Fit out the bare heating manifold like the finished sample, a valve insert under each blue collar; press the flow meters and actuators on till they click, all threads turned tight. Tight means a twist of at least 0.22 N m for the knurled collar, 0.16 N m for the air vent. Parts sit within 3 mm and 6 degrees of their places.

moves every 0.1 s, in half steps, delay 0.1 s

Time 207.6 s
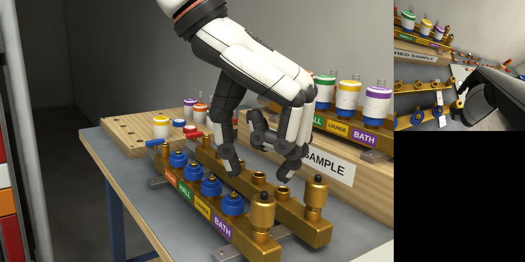C520 R523549356500600500599500484026t521534676i521600678m509562605r486557593l469556584e388465361

R483498599500474500500l501499500
R484504596502476499500
R486510585503478501500
R487516570503482501500
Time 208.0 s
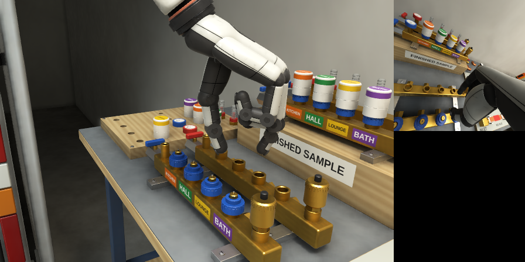C520 R519549378500600499600500504026t521534676i521600678m509562605r486557594l470555584e385465363

R491520547503486501500
R494522526503492501500
R498516508
hold
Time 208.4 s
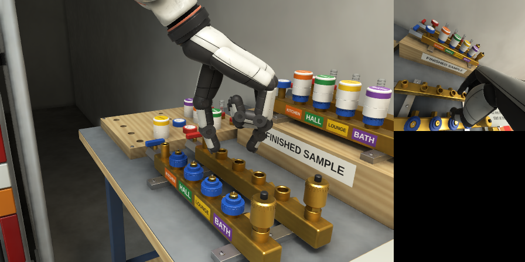C520 R518554386500600499599500511026t521534676i521600678m509562605r486557594l470555584e386465363

hold
hold
Rt500499500i500502500m500500501
Rt500490502i501513502m499502510
Rt500473503i502528503m498515544
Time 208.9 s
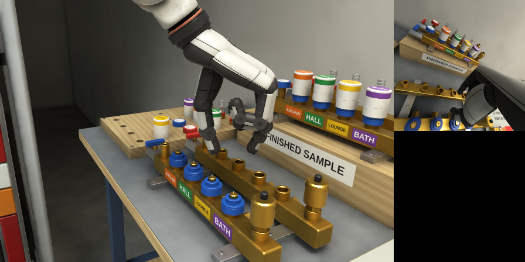C520 R518554386500600500599500511026t521533676i521600678m509562605r486557594l470555584e386465363

Rt500463501i506537500m498555566
Rt500463497i510531497m499572555
Rt500478496i509518496m502564524
Rm502535503
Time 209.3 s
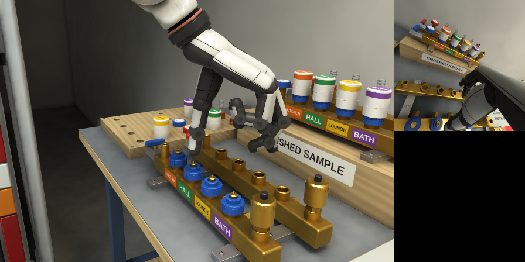C520 R518554385500600500599500511112t521494678i528641679m507613675r486557594l470555584e386465363

Rm502515499
hold
R496494508500498500500t500506501i501496500m500495499
R493486525500494500500t500512501i501491500m500489499
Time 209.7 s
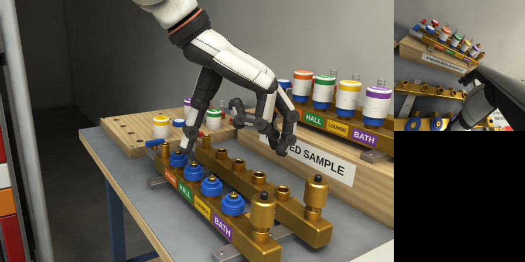C520 R518554385500600500599500511136t521485675i533646678m509648678r486557594l470555584e386465363

R491480547500488500500t500515501i500492499m500488500
R488482574500482500500t500512500i500495498m500488500
R485488591502478499500t500512500i500493499m500487500
R481492600502474499500t500512500i500489500m500488500
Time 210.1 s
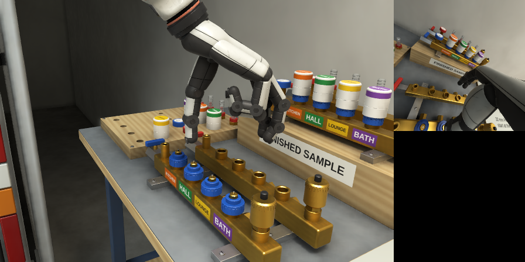C520 R516550398500600500598500521109t521503677i533634678m509632678r486557594l470555584e386465365

R481494603502472499500t500512500i500488500m500488500
R482496605501472502500t500510500i500488500m500488500
R482496605503474501500t500509500i500488500m500488500
R481498603503474501500t500509500i500488500m500488500
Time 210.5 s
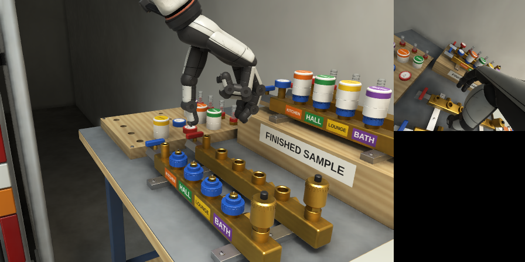C520 R512549417500600499592500538081t521516677i533620678m509617678r486557594l470555584e388465367

R479498604503472501500t500509500i500488500m500489500
R482498605503472501500t500509500i500495500m500495500
R482500605503474501500t500502500i500495500m500497500
R482500605503474501500t500503500i500496500
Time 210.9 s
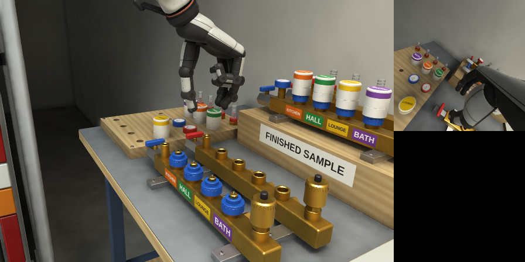C520 R508549440500600499583501556056t521527677i533606678m509604678r486557594l470555584e393467372

R481498603504474499500i500498500m500498500
R481498603504472499500t501512498i500495499m500494499r500500497l500501498
R481500603503472501500t500502500i500499500m500499500r499500500l500501500
R484504603503474501500t500498500m500502500r500500501l500500501
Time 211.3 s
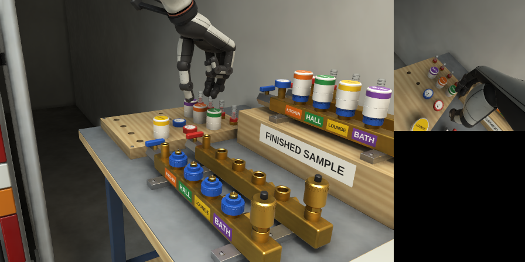C520 R504549462500600499570501571047t521532676i533602678m509601677r486557593l470555584e400470379

R483506602504474499500m500503501
R481510600504474499500i500501500
R484514593503476501500
R487522580503478501500
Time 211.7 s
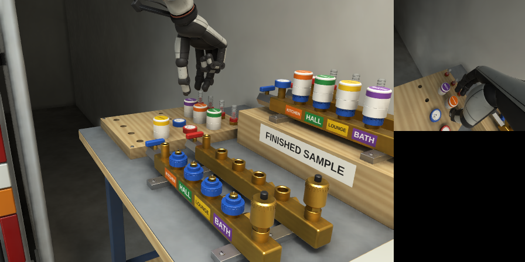C520 R500551485500600499554501584050t521531676i533602678m509602678r486557594l469555585e407476389

R491524557504484499500
R494526533504490499500
R497520514503494501500
hold
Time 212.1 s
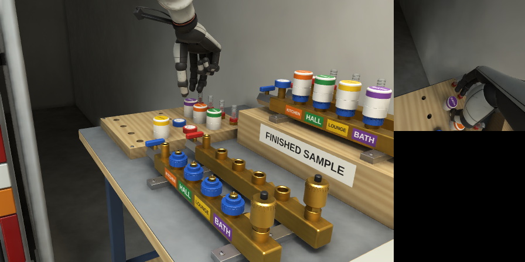C520 R498556498500600499543501590050t521531676i534602678m509602678r486557594l469555585e412481397

R502500499
R501498497
hold
R501504497
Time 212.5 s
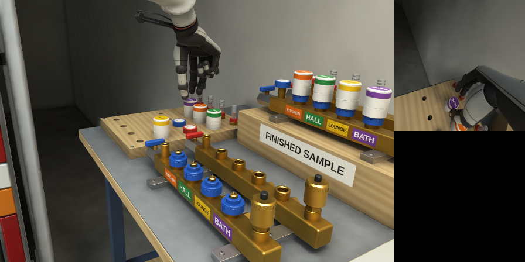C520 R498558499500600500542500591050t521531676i534602678m509602678r486557594l469555585e413482398

R502516496
R501526494
R499530496
R499528498
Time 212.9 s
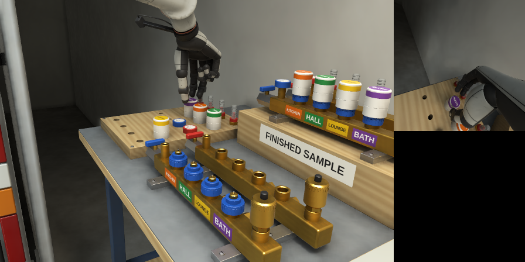C520 R498561499500600500542500591050t521531676i534602678m509602678r486557594l469555585e413482398

R499522498
R499512498
hold
hold
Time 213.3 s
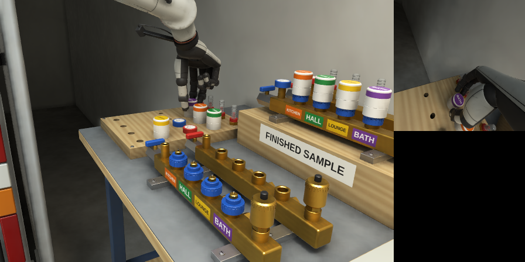C520 R498566499500600500542500591050t521531676i534602678m509602678r486557594l469555585e414483398

Rt500502500i500498500m500497500
Rt500505500i500495500m500495500
Rm500495500
Rt500504500i500495500m500495500
Rt500503500i500495500m500495500
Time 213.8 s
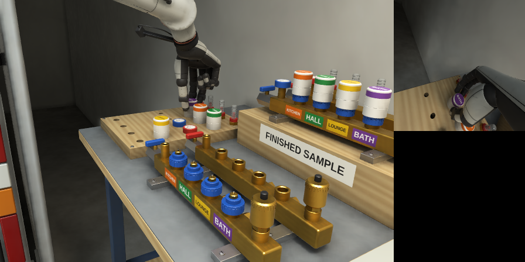C520 R498566499500600500542500591041t521535676i533597678m509597678r486557594l469555585e414483398

Rt500503500i500495500m500495500
Rt500503500i500495500m500494500
Rt500499500i500499500m500499500
Rt501511498i499496499m500495498r500500498l501500499
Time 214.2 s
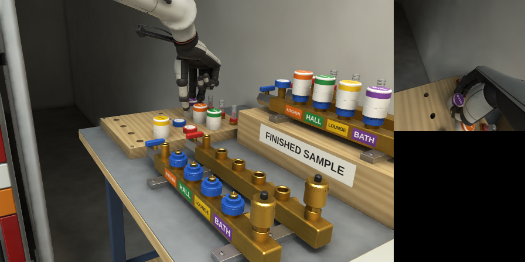C520 R498566499500600500542500591034t521537677i534592678m509592679r486557594l469555585e414483398

Rt502525493i499490497m500490495r500500496l501501496
Rt503535489i498484495m499484493r500500496
Rt503533489r500500496l501501496
Rt503533489i497483495m499483493r500500496l501501497
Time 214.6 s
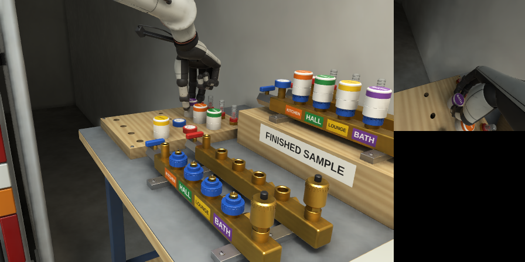C520 R498566499500600500542500591030t522540676i534591678m509591678r486557590l470556581e414483398

Rr500500496l501501497
Rr500501496l500501497
R499496498r500501496l500500497
R501478497r499501496l500501497
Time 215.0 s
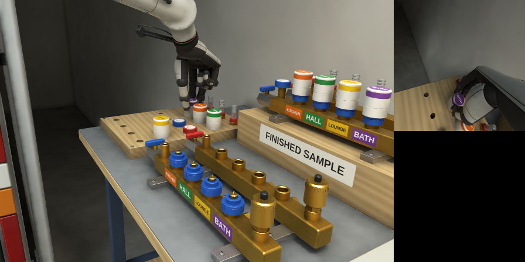C520 R498566499500600500542500591030t522540676i533591678m508591678r487558584l470558576e414483398

R499456496
R501430484r499501497l500501497
R502418472
R505424448r500502498
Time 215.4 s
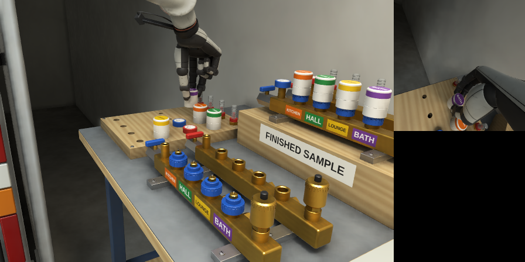C520 R499556497500600500542500591030t522540676i533591678m508591678r486558581l469559573e413482397

R508442427
R510466408
R511484396
R512496390
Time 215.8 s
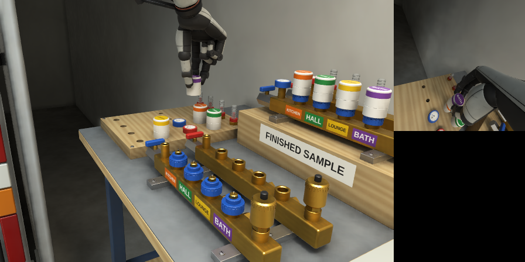C520 R501545478500600501542499591030t522540676i533591678m508591678r486560579l469559572e407474385

R513500392
R513500392
R512500390
R510498391
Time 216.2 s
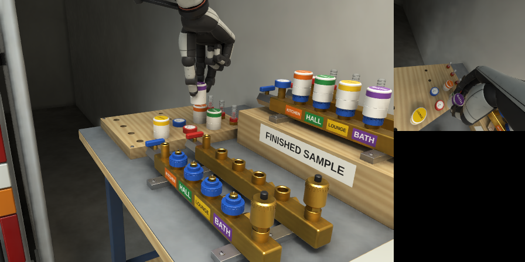C520 R504545454500600501542499591030t522540676i533591678m508591678r486560579l469559572e402470376

R511498393498502501500
R513498392
R512500390
R511500393
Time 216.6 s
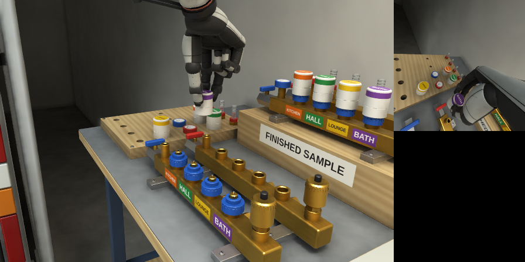C520 R507545434500600501543499590030t522540676i533591678m508591678r486560579l469559572e400469371

R511500393
R513500392
R512498390
R511498393t502533489r499502500l500501500
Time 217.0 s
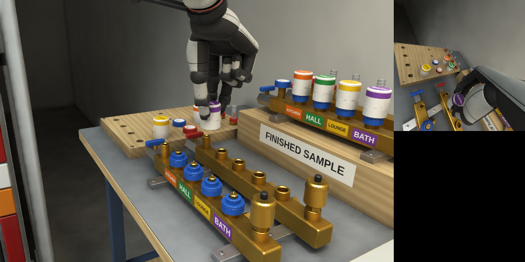C520 R509545411501600501543499590030t522540676i533591678m508591678r486560579l469559572e398468365

R511498393
R513500392
R513500392
R512502394498500501500
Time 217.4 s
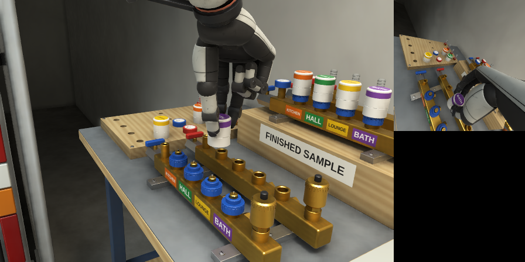C520 R512545388501600501543499590030t521540676i533591678m508591678r485561580l469560572e400468361

R512502397
R510508408
R507514422
R505520448
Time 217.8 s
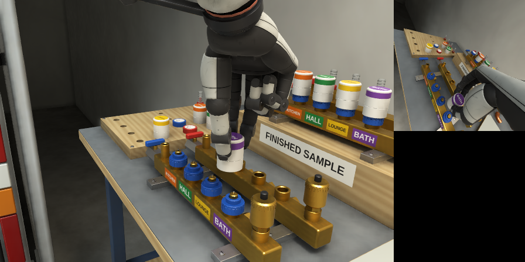C520 R515547366500600501543499590030t521540676i533591678m508591678r485561580l469560572e405470354

R503522469
R501514487
R498504497
hold
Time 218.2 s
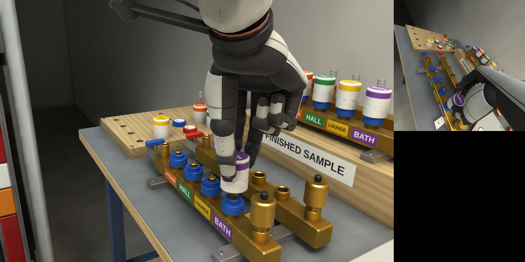C520 R516550361500600500543500590030t521540676i533591678m508591678r485561580l469560572e407471353

hold
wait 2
R498498501
R498500504
hold
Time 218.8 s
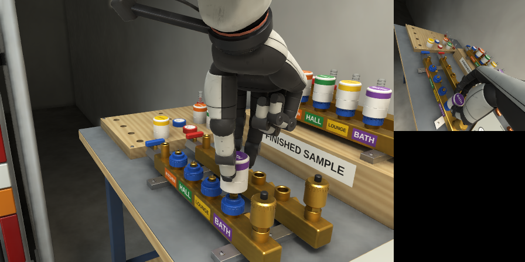C520 R516550362500600500543500590030t521540676i533591678m508591678r485561580l469560572e407471353

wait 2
R497498499
R497504499
R499508498
R499510498
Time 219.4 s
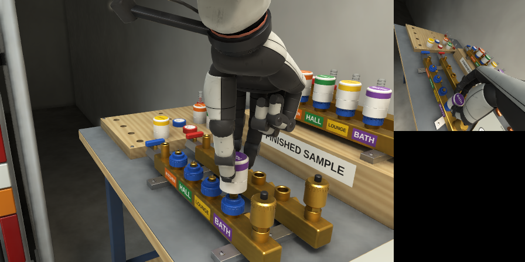C520 R515551362500600500543500590030t521540676i533591678m508591678r485561580l469560572e407471353

R497508499
R498508501
R498508501
R498508501
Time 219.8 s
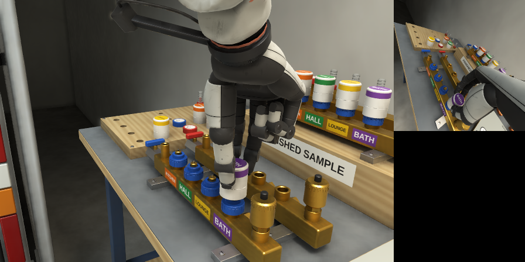C520 R516554361500600500543500590030t521540676i533591678m508591678r485561580l469560572e408471353

R497508499
R497508499
R498510501
R498510501
